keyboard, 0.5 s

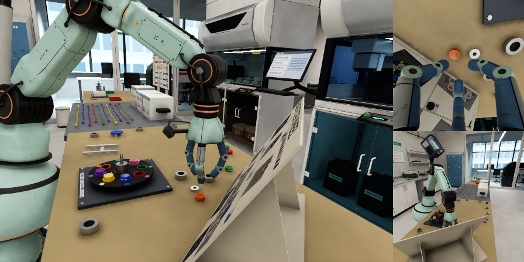R 28 260 532, 1 100 1, 22 -1 98, 37, tips 0 -27 147, 23 14 147, -23 14 147. Base. Camera 328, 1 27 96, 100 -4 0

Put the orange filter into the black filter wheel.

> a1 f7 s6 x1
